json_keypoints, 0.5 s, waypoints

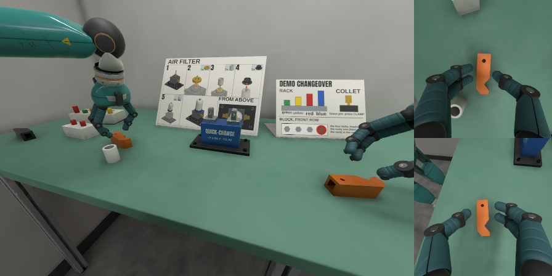R 509 -101 75, -28 59 -76, 91 42 0, 41, tips 0 -30 145, 12 28 146, -12 28 146. L 396 489 55, 4 34 -94, 99 -13 -1, 34, tips 0 26 145, 12 -25 146, -12 -25 146. Base. Head 30 26. Camera 188 46 216, 78 45 -43, 50 -87 0
{"right": {"points": [542.2, -172.4, 166.1, 481.2, -114.2, 75.3, 536.8, -88.2, 75.4], "thumb": [0.0, -30.1, 145.4], "index": [11.5, 28.5, 146.4], "middle": [-11.5, 28.5, 146.4]}, "left": {"points": [391.5, 447.5, 167.4, 422.5, 485.1, 54.4, 369.0, 492.1, 55.0], "thumb": [0.0, 25.5, 144.7], "index": [11.5, -25.5, 146.2], "middle": [-11.5, -25.5, 146.2]}, "base": [0.0, 0.0, 0.000], "head": [0.525, 0.449]}

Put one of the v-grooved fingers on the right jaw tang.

{"right": {"points": [542.3, -172.5, 166.3, 481.2, -114.4, 75.6, 537.0, -88.2, 75.7], "thumb": [0.0, -29.2, 144.7], "index": [11.5, 28.8, 146.5], "middle": [-11.5, 28.8, 146.5]}, "left": {"points": [393.2, 451.9, 137.8, 425.8, 489.3, 24.9, 369.6, 496.7, 25.4], "thumb": [0.0, 27.4, 145.5], "index": [11.5, -26.4, 146.2], "middle": [-11.5, -26.4, 146.2]}, "base": [0.1, 0.1, 0.000]}
